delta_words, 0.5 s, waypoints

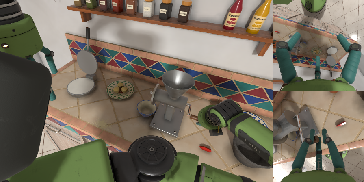R 290 520 385, 13 85 51, 92 9 -38, 24. L -216 223 254, 0 100 0, -94 0 -34, 102. Camera 718, 1 67 74, 100 -1 0

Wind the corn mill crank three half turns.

R right 2 down 110 away 20 tipaway 1 ccw 1 tipleft 1 close 4 L left 1 tipaway 0
